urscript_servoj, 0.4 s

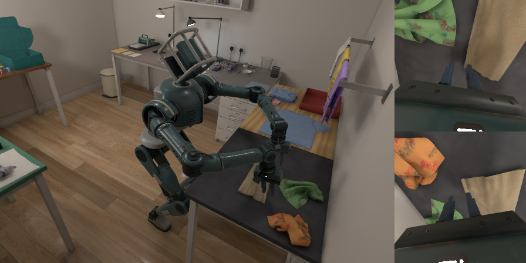R joints 84 30 -81 76 -104 82 135, 605 -160 819, 25 5 -97, -97 1 -25, 28. L joints 93 18 -96 73 85 -75 -34, 591 58 818, 24 -6 -97, -97 0 -24, 28. Torso joints 248. Base. Camera 635 -940 1592, -38 73 -57, 86 50 6
servoj([1.4698, 0.5264, -1.4155, 1.3197, -1.8222, 1.4326, 2.3624]) # right
rq_move(191) # right
servoj([1.6269, 0.3079, -1.6755, 1.2698, 1.4773, -1.3126, -0.5958]) # left
rq_move(191) # left
set_torso([0.248])
set_base([0.000, 0.000, 0.0000])

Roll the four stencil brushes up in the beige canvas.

servoj([1.4736, 0.5457, -1.4010, 1.3446, -1.7779, 1.4663, 2.3580]) # right
rq_move(98) # right
servoj([1.6496, 0.3291, -1.6877, 1.3001, 1.5342, -1.3209, -0.6016]) # left
rq_move(98) # left
set_base([0.000, 0.000, 0.0001])
